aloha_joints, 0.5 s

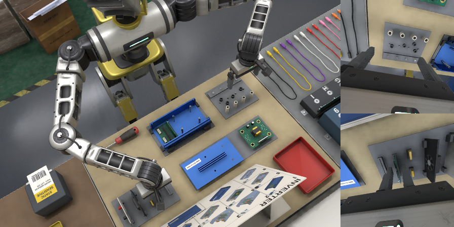R joints 82 32 -87 75 -97 87 -140, 536 -185 39, 0 0 -100, 5 -100 0, 22. L joints 96 76 -90 124 -86 94 -132, 345 305 121, 0 0 -100, 0 -100 0, 110. Torso joints 346. Base. Camera 835 -209 1155, -43 17 -89, 48 87 -7
[1.673, 1.332, -1.571, 2.173, -1.494, 1.639, -2.297, 1.00, 1.429, 0.560, -1.511, 1.301, -1.685, 1.525, -2.450, 0.20, 0.346, 0.000, 0.000, 0.000]

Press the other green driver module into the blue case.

[1.673, 1.332, -1.571, 2.173, -1.494, 1.639, -2.297, 1.00, 1.429, 0.560, -1.511, 1.300, -1.685, 1.525, -2.450, 0.00, 0.346, 0.000, 0.000, 0.000]
